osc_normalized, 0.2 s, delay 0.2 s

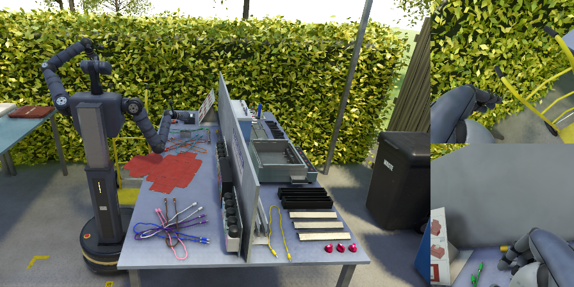R 486 -548 211, 82 -16 -55, -10 -99 14, 10, tips 15 29 124, 15 64 125, 6 44 74, -10 40 66, -22 39 60. L 530 143 590, 0 0 -100, -100 0 0, 96, tips 15 12 123, 21 -106 124, 4 -106 125, -13 -107 122, -28 -104 102. Base. Camera -1732 -629 1081, 89 -7 -45, -6 -100 4

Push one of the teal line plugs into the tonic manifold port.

[-0.200, -0.073, -0.132, 0.097, 0.092, -0.164, 0.78, 0.000, 0.000, 0.000, 0.000, 0.000, 0.000, 0.000, 0.000, 0.000, 0.000, 0.000, 0.000, 0.000, 0.000, 0.000, 0.000, 0.000, 0.000, 0.000, 0.000, 0.000, -1.00, 0.000, 0.000, 0.000, 0.000, 0.000, 0.000, 0.000, 0.000, 0.000, 0.000, 0.000, 0.000, 0.000, 0.000, 0.000, 0.000, 0.000, 0.000]
